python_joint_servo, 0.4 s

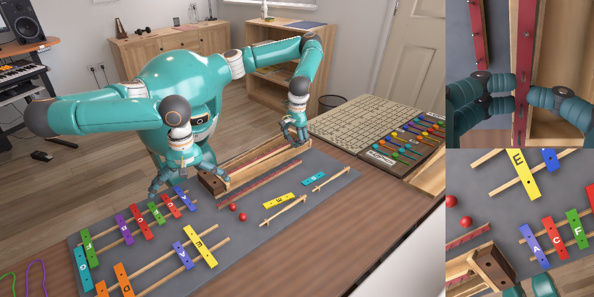R joints 125 87 -83 112 -73 89 -7, 474 -270 174, -1 0 -100, -50 -86 0, 126, tips 0 -102 126, 12 102 129, -12 102 129. L joints 116 80 -87 121 -83 76 -123, 448 214 74, 0 -2 -100, -99 14 0, 7, tips 0 14 129, 12 -10 130, -12 -10 130. Torso joints 355. Base. Camera 956 -511 662, -66 49 -57, 64 77 -7
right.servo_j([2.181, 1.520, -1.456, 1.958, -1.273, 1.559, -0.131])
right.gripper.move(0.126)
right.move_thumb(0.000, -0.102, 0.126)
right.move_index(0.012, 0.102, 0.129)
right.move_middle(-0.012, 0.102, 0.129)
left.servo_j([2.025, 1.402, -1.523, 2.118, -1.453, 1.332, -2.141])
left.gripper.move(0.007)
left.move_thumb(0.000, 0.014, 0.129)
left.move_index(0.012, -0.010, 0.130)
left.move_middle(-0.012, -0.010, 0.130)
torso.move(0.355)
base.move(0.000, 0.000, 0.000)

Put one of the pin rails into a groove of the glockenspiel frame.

right.move_index(0.012, 0.103, 0.128)
right.move_middle(-0.012, 0.103, 0.128)
left.servo_j([2.016, 1.406, -1.523, 2.132, -1.455, 1.325, -2.140])
left.gripper.move(0.000)
left.move_thumb(0.000, 0.004, 0.123)
left.move_index(0.012, -0.002, 0.125)
left.move_middle(-0.012, -0.001, 0.125)
